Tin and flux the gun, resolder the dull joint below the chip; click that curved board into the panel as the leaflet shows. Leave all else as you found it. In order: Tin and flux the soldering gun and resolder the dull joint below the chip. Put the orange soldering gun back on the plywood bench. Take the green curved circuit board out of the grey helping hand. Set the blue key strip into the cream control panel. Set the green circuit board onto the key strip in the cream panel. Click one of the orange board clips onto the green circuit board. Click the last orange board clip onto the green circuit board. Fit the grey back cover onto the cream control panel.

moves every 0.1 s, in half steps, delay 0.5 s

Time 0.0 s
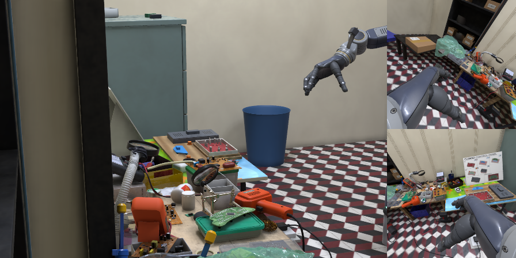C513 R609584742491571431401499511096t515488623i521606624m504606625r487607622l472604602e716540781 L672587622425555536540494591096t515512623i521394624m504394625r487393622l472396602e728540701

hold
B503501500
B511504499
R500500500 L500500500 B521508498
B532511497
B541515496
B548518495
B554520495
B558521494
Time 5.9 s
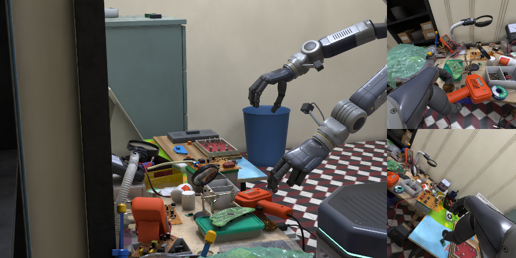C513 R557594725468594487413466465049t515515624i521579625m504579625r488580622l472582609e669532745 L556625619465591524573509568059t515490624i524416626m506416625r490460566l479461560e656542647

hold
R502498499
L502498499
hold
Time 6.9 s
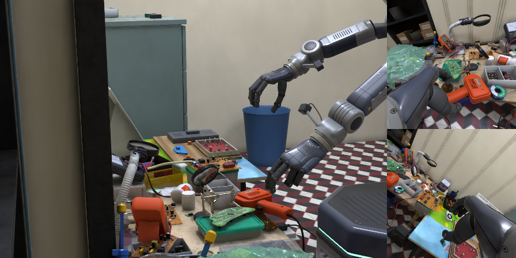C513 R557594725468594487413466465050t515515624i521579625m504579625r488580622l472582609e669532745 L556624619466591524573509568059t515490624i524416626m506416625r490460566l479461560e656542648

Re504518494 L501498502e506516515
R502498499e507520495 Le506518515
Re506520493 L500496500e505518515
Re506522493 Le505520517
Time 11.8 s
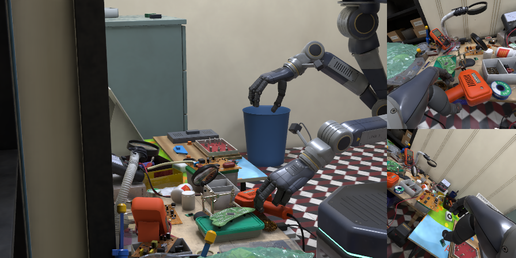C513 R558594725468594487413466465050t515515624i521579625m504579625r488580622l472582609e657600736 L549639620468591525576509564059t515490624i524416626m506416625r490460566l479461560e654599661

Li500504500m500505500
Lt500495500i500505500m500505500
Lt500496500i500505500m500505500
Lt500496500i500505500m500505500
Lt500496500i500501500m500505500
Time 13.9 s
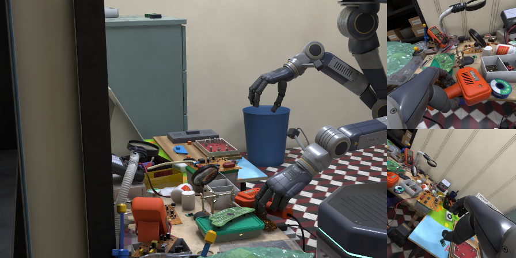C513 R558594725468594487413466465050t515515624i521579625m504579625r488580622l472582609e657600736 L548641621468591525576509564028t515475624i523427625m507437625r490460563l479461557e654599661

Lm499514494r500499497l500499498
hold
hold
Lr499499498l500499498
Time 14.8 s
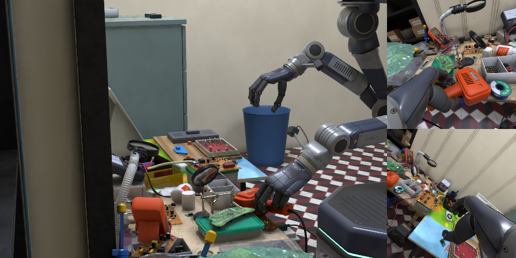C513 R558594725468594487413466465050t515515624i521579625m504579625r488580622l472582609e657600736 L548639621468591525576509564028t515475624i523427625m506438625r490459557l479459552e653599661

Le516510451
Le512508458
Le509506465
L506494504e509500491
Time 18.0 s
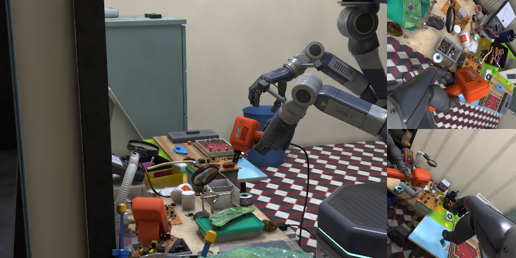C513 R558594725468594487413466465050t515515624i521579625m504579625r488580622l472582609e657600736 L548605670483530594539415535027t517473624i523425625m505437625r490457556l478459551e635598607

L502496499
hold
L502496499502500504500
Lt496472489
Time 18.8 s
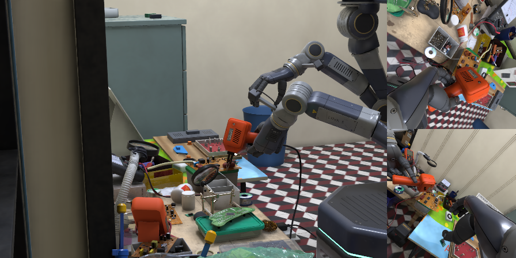C513 R557594725468594487413466465050t515515624i521579625m504579625r488580622l472582609e657600736 L545608673482525595536411530027t517473624i523425625m506437625r490457556l478459551e634598608

L489500490t495472489
L492496492
L496496495
hold
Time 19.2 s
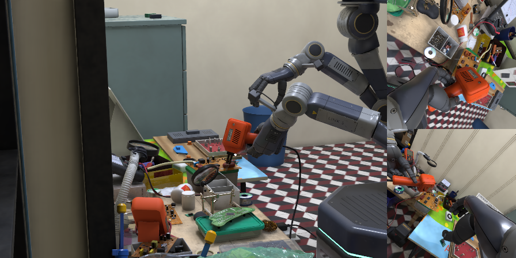C513 R558594725468594487413466465050t515515624i521579625m504579625r488580622l472582609e657600736 L544609673482524595536412529027t517473624i523425625m506437625r490457556l478459551e633598608

hold
L502494499
hold
L502494499
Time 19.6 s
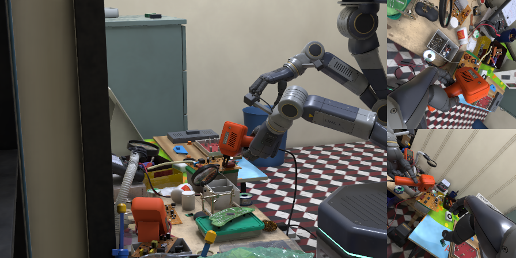C513 R557594725468594487413466465050t515515624i521579625m504579625r488580622l472582609e657600736 L542610671482524595536412529027t516473624i523425625m506437625r490457556l478459551e632597607

hold
L503494501t494472489i500514497
L504494505
L511496510e505502498
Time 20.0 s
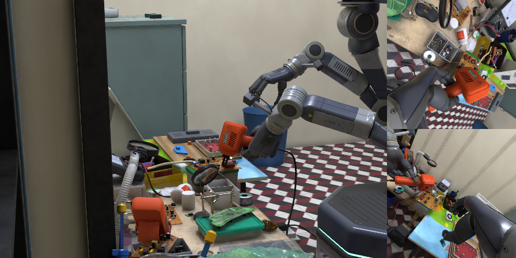C513 R557594725468594487413466465050t515515624i521579625m504579625r488580622l472582609e657600736 L541610671482524595536412529027t516473624i523425625m506437625r490457556l478459551e632597607

L516496517
L511496510
L504496505
hold
hold
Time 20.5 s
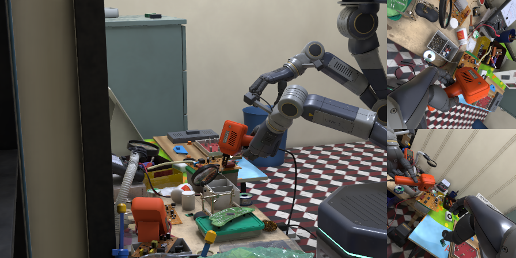C513 R557594725468594487413466465050t515515624i521579625m504579625r488580622l472582609e657600736 L542609672482524595536412529027t515473624i524425625m506437625r490457556l478459551e632598607

L502486499
L501476493
L501476462503498503500
L501484428506496499500
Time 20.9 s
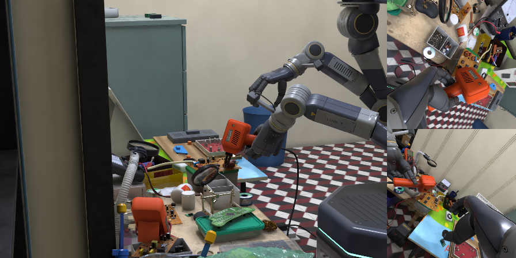C513 R557594725468594487413466465050t515515624i521579625m504579625r488580622l472582609e657601736 L544609674482524595536412529027t515473624i524425625m506437625r490457556l478459551e633598607

R502500499 L500490412508496499500
L500492412508496499500
L498496418505496498500
L496506427505496498500e509494481
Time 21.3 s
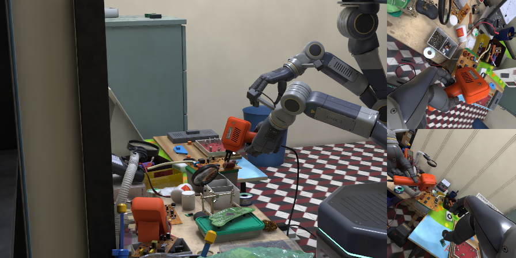C513 R557594725468594487413466465050t515515624i521579625m504579625r488580622l472582609e657601736 L544606671482524595536411529027t515473624i524425625m506437625r490457556l478459551e633598606

L492532451
L487552475
L488550492
L491536495
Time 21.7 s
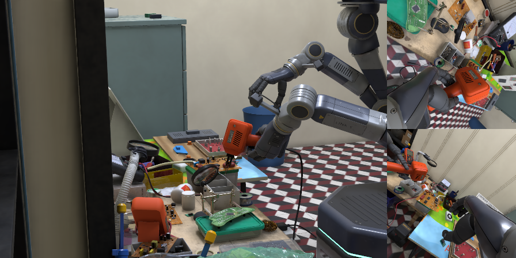C513 R558594725468594487413466465050t515515624i521579625m504579625r488580622l472582609e657600736 L544605652479519596532409526027t515473624i524425625m506437625r490457556l478459551e637598604

L497516497
L500502500
hold
hold
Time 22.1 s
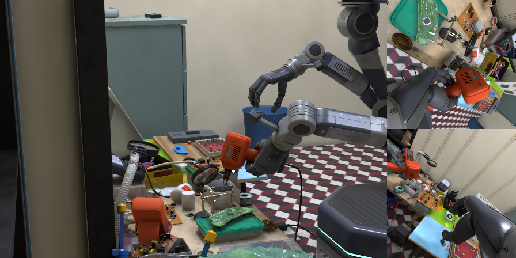C513 R557594725468594487413466465050t515515624i521579625m504579625r488580622l472582609e657600736 L541615644479518596531408524027t514473624i524425625m506436625r490457556l478459551e638598603

hold
hold
L500494500t497472490i499514498m500517492
hold
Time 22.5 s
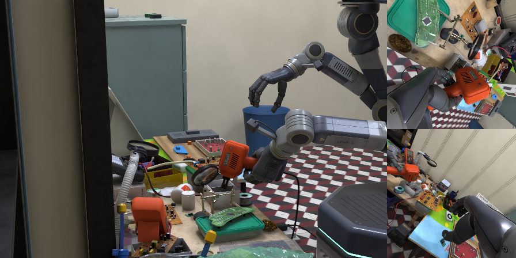C513 R558594725468594487413466465050t515515624i521579625m504579625r488580622l472582609e657600736 L540617644478518596531408524027t514473624i524425625m506436625r490457556l478459551e638598603

hold
hold
L497506499
L497516497
L497516499t498472489
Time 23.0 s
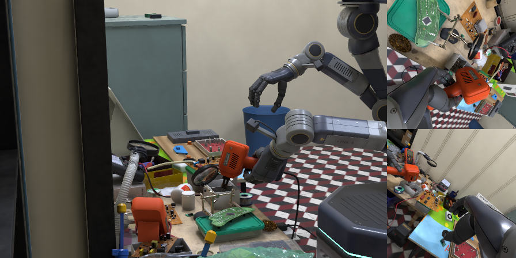C513 R558594725468594487413466465050t515515624i521579625m504579625r488580622l472582609e657600736 L540617644478518596531408525027t514473624i524425625m507436625r490457556l478459551e638598603

L500512500
L500504500
hold
hold
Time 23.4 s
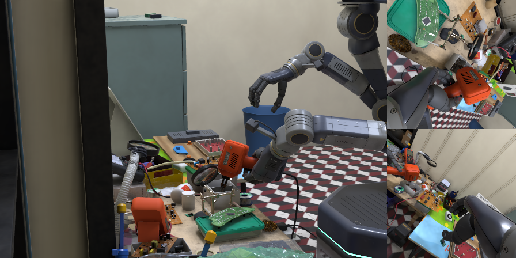C513 R558594725468594487413466465050t515515624i521579625m504579625r488580622l472582609e657600736 L540619644478518596531408525027t514473624i524425625m507436625r490457556l478459551e638598603

hold
L504486500
L510470502t499472489
L517450508
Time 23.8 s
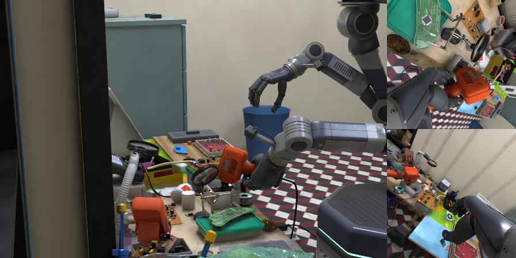C513 R558594725468594487413466465050t515515624i521579625m504579625r488580622l472582609e657600736 L539622644478518596531408524027t514473624i524425625m507436625r490457556l478459551e638598604

L523436507
L525436491e508496488
L524448465
L523468433
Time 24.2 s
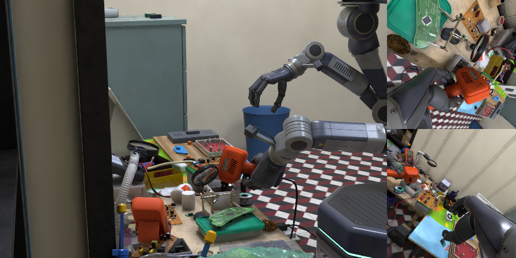C513 R558594725468594487413466465050t515515624i521579625m504579625r488580622l472582609e657600736 L540620644478518596531408525027t515473624i524425626m507436625r490457556l478459551e638598604

L521486410
L521494399
L522496396
L522496396t498473490m498518491e508482464
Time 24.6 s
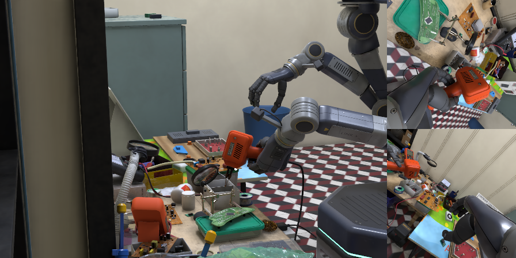C513 R558594725468594487413466465050t515515624i521579625m504579625r488580622l472582609e657600736 L545608643478519596531408525027t515472624i524425626m507436625r490457556l478459551e640598602

L519500404e507480462
L509510437
L499518472
L495518493
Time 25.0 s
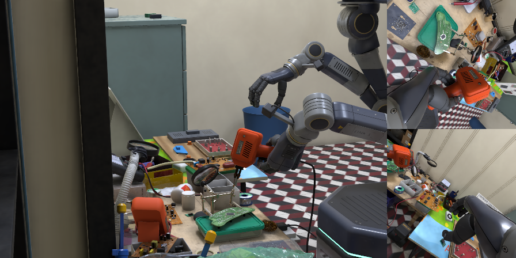C513 R558594725468594487413466465050t515515624i521579625m504579625r488580622l472582609e657600736 L549605626478518596531408525027t515472624i524425626m507436625r490457556l478459551e642597599

L495512498
L497504499
hold
hold
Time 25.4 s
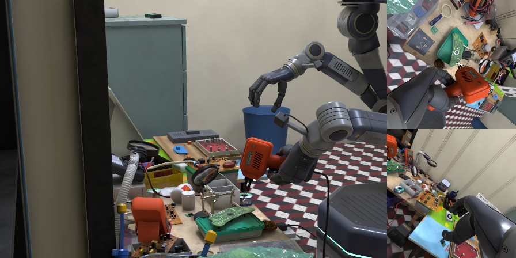C513 R558594725468594487413466465050t515515624i521579625m504579625r488580622l472582609e657600736 L552607606478518596531408524027t515472624i524425626m506436625r490457556l478459551e643593592

hold
hold
L496500500
L492504497
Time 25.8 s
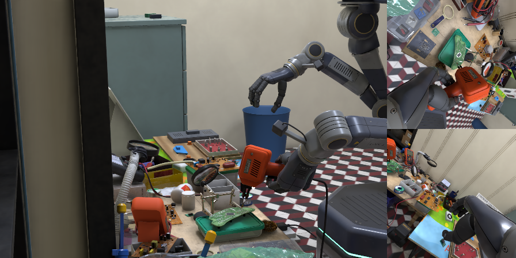C513 R558594725468594487413466465050t515515624i521579625m504579625r488580622l472582609e657600736 L551610605478518596531408524027t515472624i524425626m506436625r490457556l478459551e643593592

L491504495
L494502496
L497502499
L500502500
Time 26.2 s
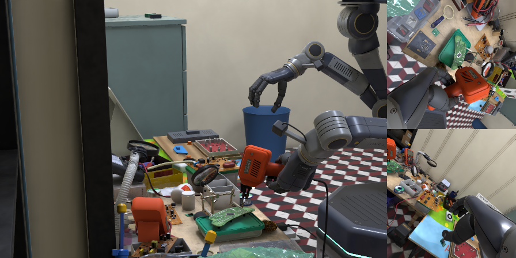C513 R558594725468594487413466465050t515515624i521579625m504579625r488580622l472582609e657600736 L551610605478518596531408525027t515472624i524425626m506436625r490457556l478459551e642593592

hold
L500498500
L500498500
hold
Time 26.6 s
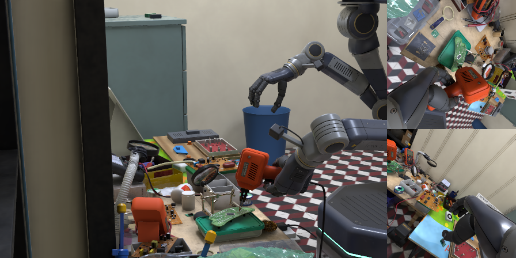C513 R558594725468594487413466465050t515515624i521579625m504579625r488580622l472582609e657600736 L549612604478518596531408524027t515472624i524425626m506436625r490457556l478459551e641592591

hold
hold
hold
hold
hold
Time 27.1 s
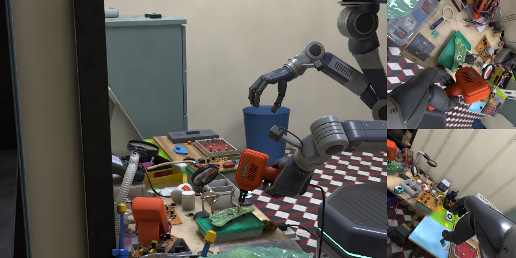C513 R558594725468594487413466465050t515515624i521579625m504579625r488580622l472582609e657600736 L549613604478518596532408524027t515473624i524425626m506436625r490457556l478459551e641592591

hold
hold
hold
hold
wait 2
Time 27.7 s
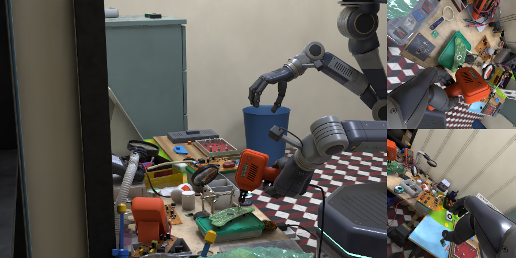C513 R558594725468594487413466465050t515515624i521579625m504579625r488580622l472582609e657600736 L549613604478518596532408524027t515473624i524425626m506436625r490457556l478459551e641592591

hold
hold
hold
hold
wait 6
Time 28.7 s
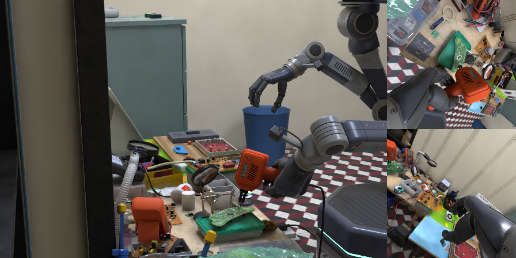C513 R558594725468594487413466465050t515515624i521579625m504579625r488580622l472582609e657600736 L549613604478518596532408524027t515473624i524425626m506436625r490457556l478459551e641592592

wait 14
L505484502
L510470507499500503500
L514462516493502505500
L516464526488504508500
L517478534482506513500
L515492539476508515500
L512500541472508517500
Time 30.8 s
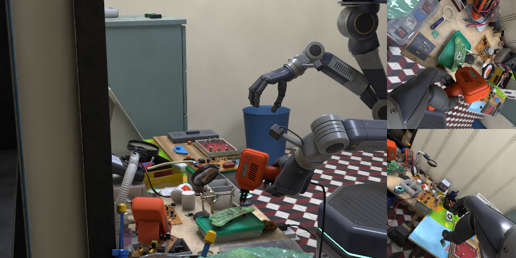C513 R558594725468594487413466465050t515515624i521579625m504579625r488580622l472582609e657600736 L550610605478519596532408525027t516473624i524425626m506436625r490457556l478459551e642593592

L512502541471508517500
L513504540471508517500
L513504540472508517500e521514528
L513506538472508517500
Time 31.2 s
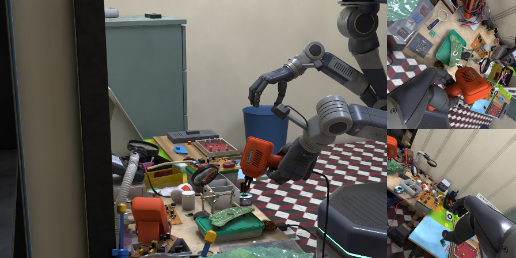C513 R558594725468594487413466465050t515515624i521579625m504579625r488580622l472582609e657600736 L554607611481531593539415536027t515473624i524425626m506436625r490457556l478459551e645595595

L513508538472510517500
L512508536472510517500
L512508536472508517500
L510510533472508517500
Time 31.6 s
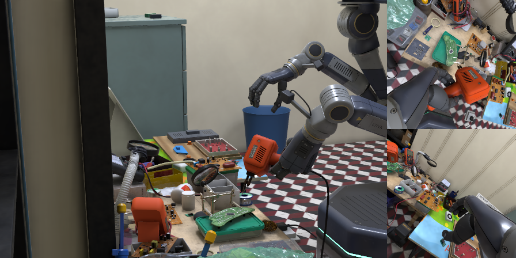C513 R558594725468594487413466465050t515515624i521579625m504579625r488580622l472582609e657600736 L556609620482549585550430551027t515473624i524425626m506436625r490457556l478459551e650599602

L509512531471508517500
L509518525471508517500
L506522519472508517500
L501528508472508517500
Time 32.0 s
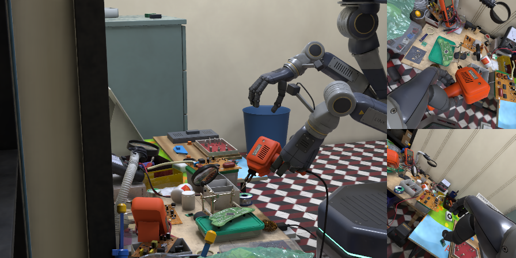C513 R558594725468594487413466465050t515515624i521579625m504579625r488580622l472582609e657600736 L559613628481565574561449561027t515473624i524425626m506436625r490457556l478459551e654603612

L500538500472508517500e520480633
L500544496472508517500t498471490i500513497m499516493e522474608
L499546494472508517500e524476575
L499548492472508517500e526480548
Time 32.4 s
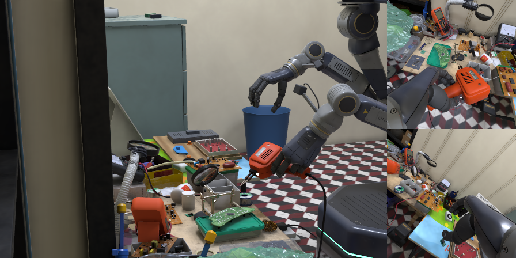C513 R558594725468594487413466465050t515515624i521579625m504579625r488580622l472582609e657600736 L560618632477578559569471566028t515473624i524425626m506436625r490457556l478459551e660605633

L498544490472508517500t500470489i499511498e525484531
L499532492478506514500
L499520492485502511500t502469488
L498508496
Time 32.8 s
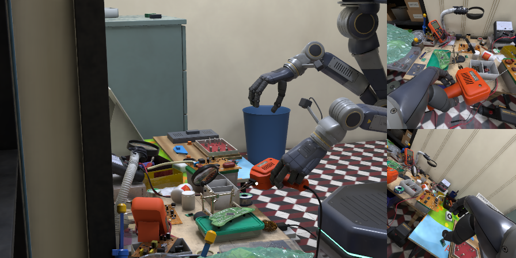C513 R558594725468594487413466465050t515515624i521579625m504579625r488580622l472582609e657600736 L559628631472586542576493565028t513475625i524427625m505437625r490457556l478459551e664601656

L499498498499500503500
hold
hold
L493498494509496500500
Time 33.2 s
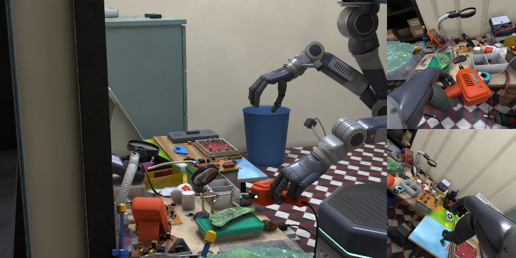C513 R558594725468594487413466465050t515515624i521579625m504579625r488580622l472582609e657601736 L559637629466590528579511560028t512476625i524428625m505438625r490457556l478459551e669598661

L484502488515492500500
L476502480513494499500t503468489
L471500478507498501500
L469496474
L470496476
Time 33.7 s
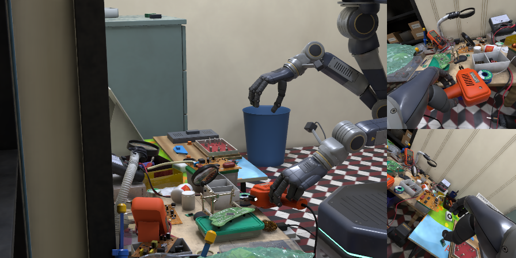C513 R558594725468594487413466465050t515515624i521579625m504579625r488580622l472582609e657601736 L558638629465590527579512561028t512476624i524428625m505438625r490457556l478459551e668599660

L479500483
L490502491
L497498497t504468488
hold
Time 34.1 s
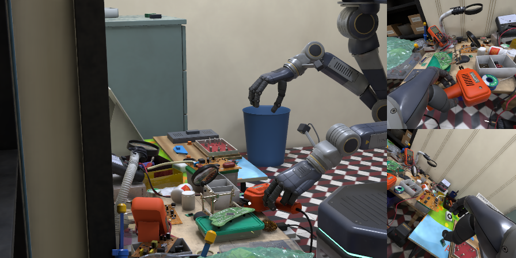C513 R558594725468594487413466465050t515515624i521579625m504579625r488580622l472582609e657601736 L553639625465588532577507564028t512476624i524428625m505438625r490457556l478459551e664602653

hold
L502498499500500500500t501483496i499505499m501507497
Lt499500500i500501500m500501500
Lt500502500i500499500m500499500
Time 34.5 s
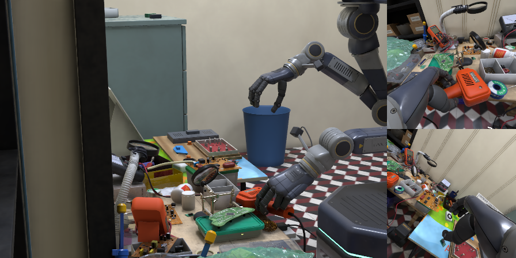C513 R558594725468594487413466465050t515515624i521579625m504579625r488580622l472582609e657601736 L548640621465588532577507564028t513476624i524428625m505438625r490457556l478459551e662604643

L500498500t500502500i500498500m499497500
Lt500502500i500498500m500496500
Lt501506499i500494499m500488500r500501502l500501501
Lt502514499i500485499m501478499r500500504l501502505
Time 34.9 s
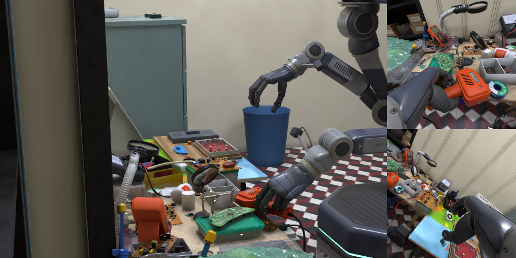C513 R558594725468594487413466465050t515515624i521579625m504579625r488580622l472582609e657601736 L548641621465588532577507564029t513476625i524427625m505437625r490457556l478459551e662604643

Lt502510500i500489500m502477499r500501503
Lt501505500i500497500m502488499r500502506l500501503
Lt501500500i500505500m501500500l500500502
Lt500499500i500505500m500504501r500501505
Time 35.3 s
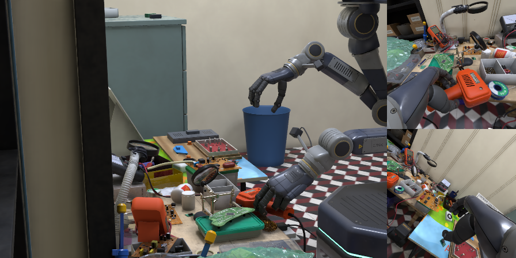C513 R558594725468594487413466465050t515515624i521579625m504579625r488580622l472582609e657601736 L548640621465588532576507564037t513481625i524423626m505434625r490457556l478459551e662604642

Lt500499500m500504501r500500502l501500502
Lr500500502
Lr500500502l500500502
Ll500500502
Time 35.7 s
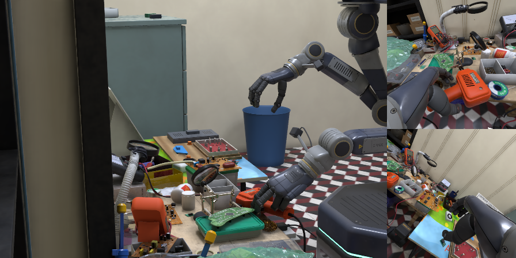C513 R558594725468594487413466465050t515515624i521579625m504579625r488580622l472582609e657601736 L548640621465588532577507564065t515492624i524412625m506412624r490459562l478461555e662604642

Lr500500502
R499498498t500504500i500496500m500497500r500496500l500496500 L502496499
R496500486502498499500t500512500i500488500m500489500r500488500l500488500 L507484495
R490502472502496499500t500512500i500488500m500489500r500488500l500488500 L512468488
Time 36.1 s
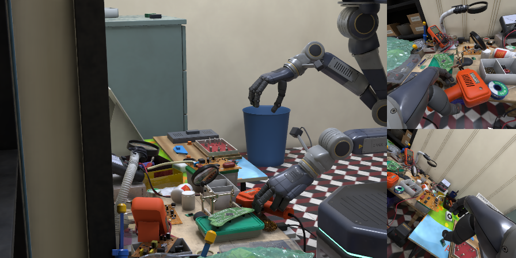C513 R558594725468594487413466465050t515515624i521579625m504579625r488580622l472582609e657601736 L548640621465588532577507564059t515491624i524416625m507416625r490460565l479461558e662604642

R481504447503494497500t500510500i500488500m500489500r500487500l500488500 L517448479r500500499
R471504425504490494500t500508500i500495500m500496500r500494500l500495500 L515438474500504500500
R466504412506490493500t500502500i500495500m500496500r500495500l500495500 L497452473491522500500
R463506407506490493500t500503500m500496500r500498500 L478474475482544499500
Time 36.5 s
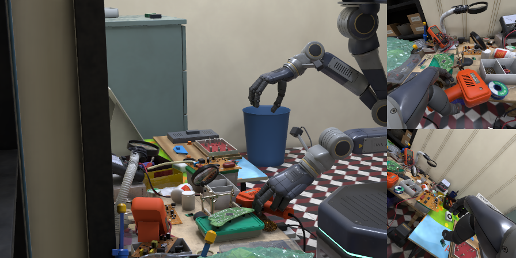C513 R557594724469594487413466465040t515519624i521574625m504575625r488575622l472577609e656601736 L549639621465588532577507564059t515490624i524416625m507416625r490460567l478461559e662604643

R463506402504488494500t500503499i500497499m500499500 L465486476479554498500e470496362
R463506402504488494500t501516495i500492497m500497499 L461490476479556498500e463480352
R464506404504490494500t500503499i500499500m500499500 L458492475478556499500e455466360
R462508405504490494500t501509497i500496499m500497499 L457492477478556501500
